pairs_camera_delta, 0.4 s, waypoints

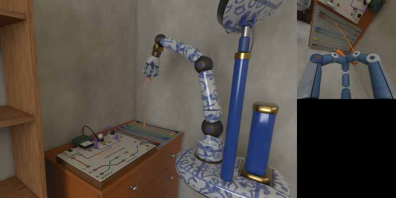R 3 -152 1190, -29 85 43, -73 -49 48, 1, tips 0 -9 130, 8 2 134, -8 2 134. Base. Camera 1439, 4 -98 -18

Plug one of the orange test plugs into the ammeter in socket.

position x=-20 y=+19 z=-108 rotation rx=-7.4 ry=+0.1 rz=-4.3 grip=-1 thumb thumb_x=+0 thumb_y=+2 thumb_z=-1 index index_x=-10 index_y=-3 index_z=-7 middle middle_x=+10 middle_y=-3 middle_z=-7 | base forward=+0 left=+0 turn_left=+0.0
